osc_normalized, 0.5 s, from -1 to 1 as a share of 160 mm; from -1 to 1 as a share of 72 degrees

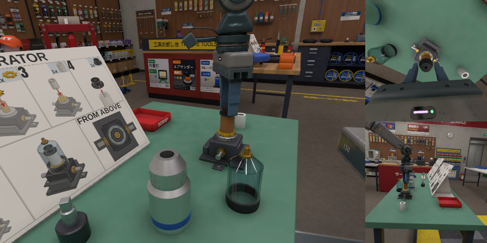R 521 109 930, 0 0 -100, 36 -93 0, 43. Camera 518 579 1085, 21 -90 -38, -98 -22 -3

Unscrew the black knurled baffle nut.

[0.000, 0.002, -0.001, 0.001, 0.000, 0.078, 0.75]
